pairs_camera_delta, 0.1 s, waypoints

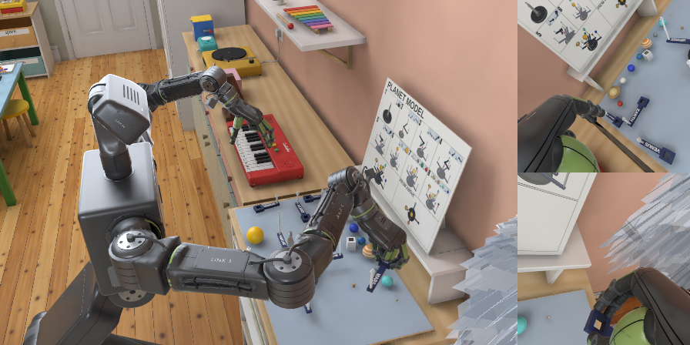R 304 206 1214, 6 84 54, 85 25 -47, 22, tips 15 28 124, 23 66 125, 6 66 125, -10 42 56, -22 42 51. L -24 -94 1576, 5 84 55, -98 -7 20, 96, tips 15 12 123, 24 -105 124, 6 -106 125, -10 -40 66, -22 -39 60. Base. Camera 1802, -5 -84 -54

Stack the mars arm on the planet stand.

R: position x=-107 y=-46 z=+42 rotation rx=-1.5 ry=-18.6 rz=-12.0 grip=-14 thumb thumb_x=+2 thumb_y=+24 thumb_z=-8 index index_x=-1 index_y=-12 index_z=-3 middle middle_x=+0 middle_y=-11 middle_z=-5 ring ring_x=+0 ring_y=+0 ring_z=+0 little little_x=+1 little_y=-1 little_z=+1 | L: position x=+0 y=+0 z=+0 thumb thumb_x=+0 thumb_y=+0 thumb_z=+0 index index_x=-1 index_y=+0 index_z=+0 middle middle_x=+0 middle_y=+0 middle_z=+0 ring ring_x=+0 ring_y=+0 ring_z=+1 little little_x=+1 little_y=+0 little_z=+1 | base forward=+0 left=+0 turn_left=+0.0
